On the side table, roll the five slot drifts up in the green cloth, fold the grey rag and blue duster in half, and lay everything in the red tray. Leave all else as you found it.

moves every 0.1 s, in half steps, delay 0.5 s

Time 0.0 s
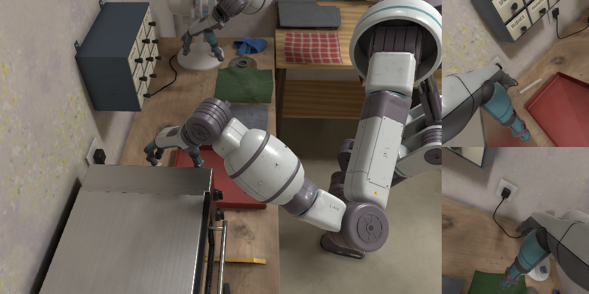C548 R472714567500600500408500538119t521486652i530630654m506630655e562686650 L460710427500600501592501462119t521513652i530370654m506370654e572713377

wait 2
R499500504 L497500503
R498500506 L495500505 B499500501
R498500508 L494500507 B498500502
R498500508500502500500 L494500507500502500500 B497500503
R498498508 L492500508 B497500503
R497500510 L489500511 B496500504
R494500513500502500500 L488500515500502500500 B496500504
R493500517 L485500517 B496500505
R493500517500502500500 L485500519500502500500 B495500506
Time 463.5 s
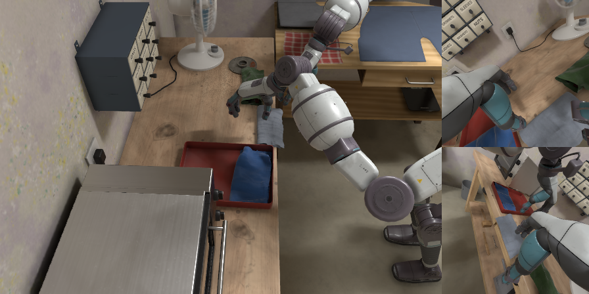C548 R560733532489599505427495432110t521493653i530624655m505623654e653684642 L515729507494600502597506475078t521491653i530393654m505393654e595715404

R529512562503468503500 L504512601501492498500e493490595
R529510562504468501500 L504512599499492498500
R529510562506466502500 L505518597499494498500
R529508562506468502500 L504526592500494500500e504488586
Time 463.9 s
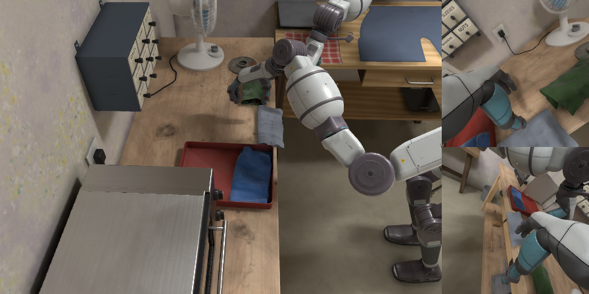C548 R566734545485599505446496416110t521493653i530623655m505623654e665678648 L516731528497600501598503480078t521491653i530393654m505393654e590713424

R525508554504472501500 L506534578500494500500e496478561
R521506543502476501500 L505536559e488466536
R516506531502482501500 L504532540501496502500e485464517
R509502521504488501500 L501522525e487468509
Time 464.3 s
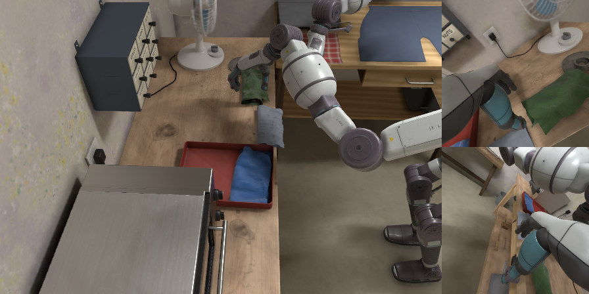C548 R572737558482598504468498405110t521493653i530623655m505623654e676673652 L517733549500600500599500486078t521491653i530393654m505393654e590711445

R505502512 L501512511502498501500e493484502
L499504502
hold
hold
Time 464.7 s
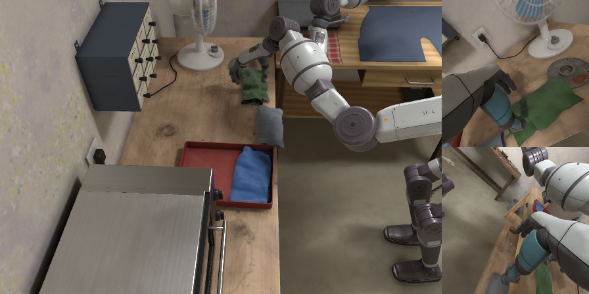C548 R577738568479598502487499401110t521493653i530623655m505623654e682671654 L518740564500600499599499489078t521491653i530393654m505393654e588704455

L500506500e497494497
L500516500501500498500e495490496
L498522499e495490496
L499526498e497494497
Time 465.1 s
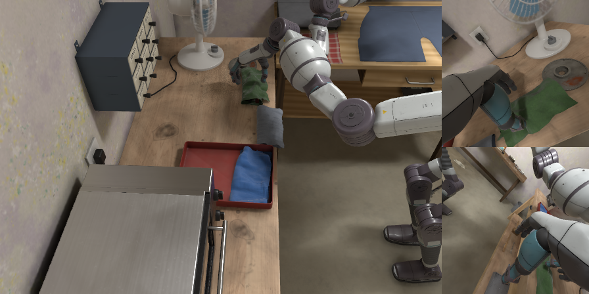C548 R578738571479598502491501400110t521493653i530623655m505623654e682671654 L519743567500600500600500491078t521491653i530393654m505393654e587702455

L500524500e497494497
L500520500e495492496
L500512500
R500500500
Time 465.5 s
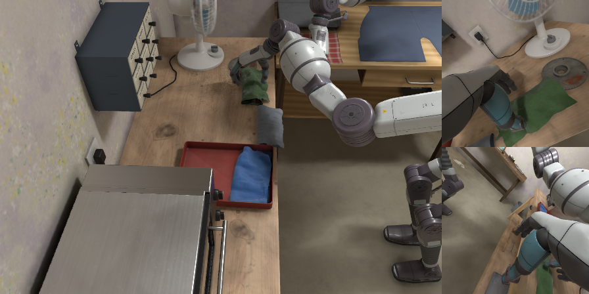C548 R578738571479598503491501400110t521493653i530623655m505623654e682670654 L519745567500600500600500491078t521491653i530393654m505393654e587701455

L500500500500500500500
hold
hold
L502506501e498494499
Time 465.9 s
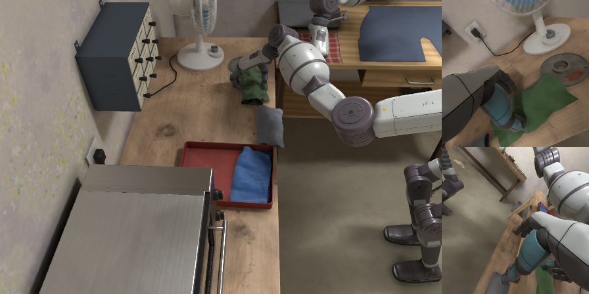C548 R578738570479598503491501400110t521493653i530623655m505623654e682671654 L519750567500600500600500491078t521491653i530393654m505393654e586700454

L500510500e496490499
L500510500499498502500e494488498
L501510498e494488498
L500508500500500500500e496490499
L498506499
L500508500
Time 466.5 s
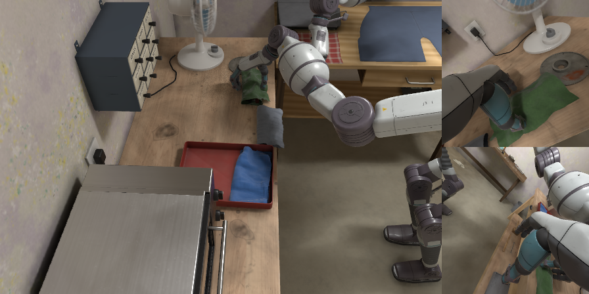C548 R578738570479598503491501400110t521493653i530623655m505623654e682670654 L519751567500600500600500491078t521491653i530393654m505393654e586699454

L500508500
L500500500
hold
hold
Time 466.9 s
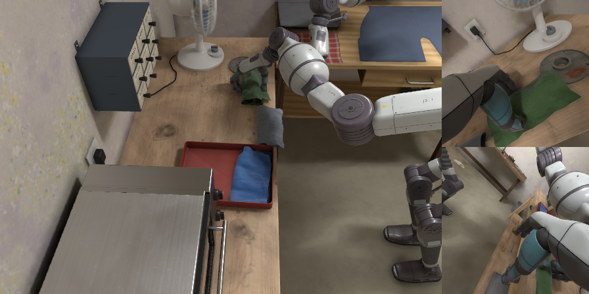C548 R578738571479598503491501400110t521493653i530623655m505623654e682670654 L519752567500600500600500491078t521491653i530393654m505393654e585697454

hold
hold
hold
L502500501t501495500i500504500m500503500
